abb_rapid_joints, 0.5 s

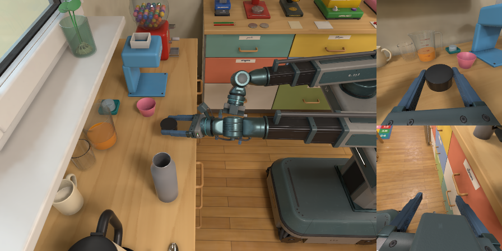R joints -9 56 82 44 -74 -74, 624 80 786, 17 70 -69, 97 -24 0, 80. L joints -1 69 110 43 -21 135, 852 100 889, 93 -26 -26, -26 -97 1, 61. Torso joints 463. Camera 745 703 1573, 4 -66 -75, -100 -3 -2
T_ROB_R: MoveAbsJ [-9.0,56.0,81.5,43.7,-73.7,-73.9], vmax, fine, tool0;
T_ROB_R: g_MoveTo 80.0;
T_ROB_L: MoveAbsJ [-0.9,69.2,110.4,43.0,-20.6,135.5], vmax, fine, tool0;
T_ROB_L: g_MoveTo 60.9;
Set_torso [462.6];

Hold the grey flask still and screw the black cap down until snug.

T_ROB_R: MoveAbsJ [-9.4,56.8,82.3,42.5,-73.7,-73.3], vmax, fine, tool0;
T_ROB_L: MoveAbsJ [-0.9,69.0,110.3,42.8,-20.7,135.7], vmax, fine, tool0;
T_ROB_L: g_MoveTo 51.3;
Set_torso [520.4];
